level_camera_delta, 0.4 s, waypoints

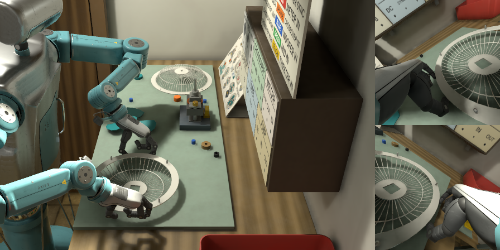R -146 836 840, 0 98 21, 100 0 1, 40, tips 15 9 116, 15 84 116, 6 44 74. L -148 837 1106, 0 98 -21, -100 0 -1, 39, tips 15 -10 115, 15 -84 116, 6 -44 74. Base. Camera 1671, 0 54 84, 100 -1 0

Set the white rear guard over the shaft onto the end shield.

R500499510500500500499t500500500i500500500m500500500 L500500490500500500499t500500500i500500500m500500500 B500500500
